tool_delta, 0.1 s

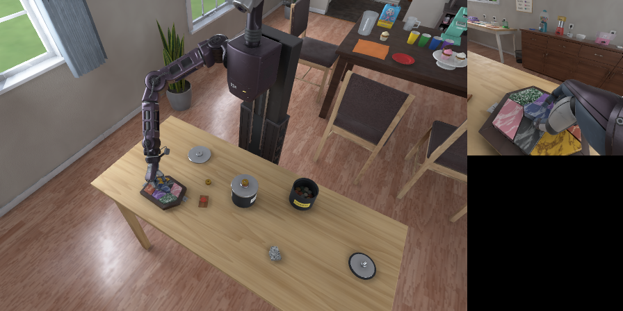R -296 1007 671, 46 85 -24, -46 0 -89, 12, tips 13 22 104, 13 57 105, 5 38 53, -9 36 47, -18 35 43. Base. Camera 1049, 2 76 65, 100 -2 0

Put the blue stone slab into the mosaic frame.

R500500500500500500505t501496500i500504500m500500501r500500500l501499501 B500500500
